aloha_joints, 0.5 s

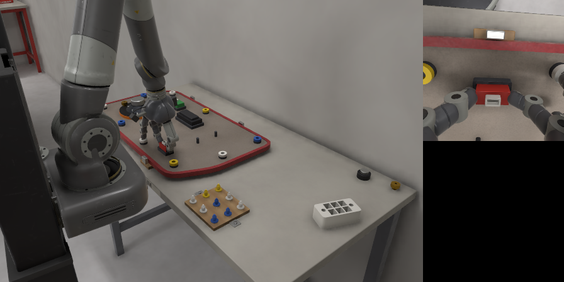R joints -8 14 36 139 -29 29 -42, 341 251 922, 9 7 -99, -12 99 6, 39, tips 0 -33 175, 30 95 177, 0 29 178, -30 95 176. Torso joints 762. Base. Camera -54 -757 1516, 44 76 -48, 86 -51 -2
[-0.138, 0.248, 0.633, 2.420, -0.507, 0.505, -0.731, 0.25, 0.000, -0.033, 0.175, 0.030, 0.095, 0.177, 0.000, 0.029, 0.178, -0.030, 0.095, 0.176, 0.762, 0.000, 0.000, 0.000]

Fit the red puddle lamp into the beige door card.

[-0.172, 0.280, 0.599, 2.421, -0.551, 0.473, -0.674, 0.15, 0.000, -0.002, 0.163, 0.030, 0.095, 0.177, 0.000, -0.018, 0.154, -0.030, 0.095, 0.176, 0.761, 0.000, 0.000, 0.000]
